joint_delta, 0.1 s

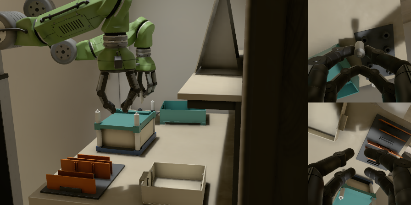R joints 2 -17 75 50 127 139 -79, 496 -212 213, 0 0 -100, -92 -40 0, 14, tips 18 -15 147, 18 15 147, -18 15 146, -18 -15 147. L joints 18 -6 21 95 123 143 84, 423 310 125, 0 1 -100, -93 36 1, 9, tips 19 12 146, 18 -13 146, -18 -4 145, -18 5 145. Torso joints 818. Base. Camera 794 -1053 447, -23 94 -25, 97 23 -2

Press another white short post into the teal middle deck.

R500500500500501500500501t500500500i500501500m500500500r500500500 L420524507485476537552491t500474485i500537477m500534475r500466476 B500500500
